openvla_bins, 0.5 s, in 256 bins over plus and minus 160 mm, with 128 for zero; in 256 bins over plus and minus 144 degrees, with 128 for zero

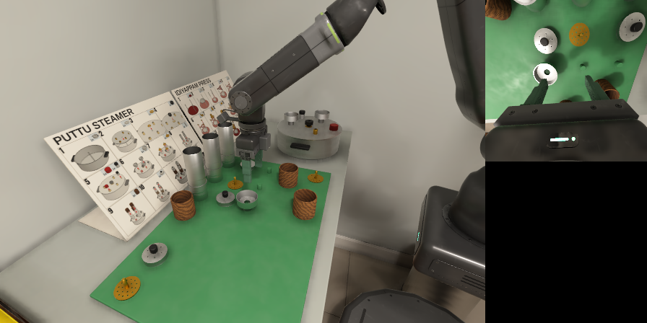R 30 25 671, 4 86 51, 40 -48 78, 74. Base. Camera 468, -4 -86 -50

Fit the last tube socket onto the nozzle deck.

113 157 104 128 128 128 172 128 128 128
